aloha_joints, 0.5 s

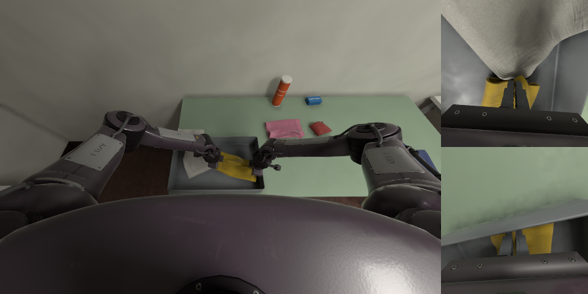R joints 62 34 -119 85 -39 -29 59, 406 -198 48, 16 -7 -98, -96 20 -17, 5. L joints 65 10 -124 72 -34 -25 49, 456 20 55, 28 -9 -96, 94 -19 29, 3. Torso joints 939. Base. Head 0 62. Camera 121 -1 850, 47 0 -88, 0 -100 0
[1.132, 0.173, -2.166, 1.259, -0.588, -0.439, 0.848, 0.03, 1.084, 0.602, -2.082, 1.484, -0.682, -0.502, 1.030, 0.05, 0.939, 0.000, 0.000, 0.000, 0.001, 1.082]

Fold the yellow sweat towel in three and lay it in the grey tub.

[1.098, 0.189, -2.189, 1.308, -0.536, -0.513, 0.847, 0.00, 1.054, 0.623, -2.097, 1.531, -0.646, -0.554, 1.031, 0.01, 0.939, 0.000, 0.000, 0.000, 0.000, 1.082]
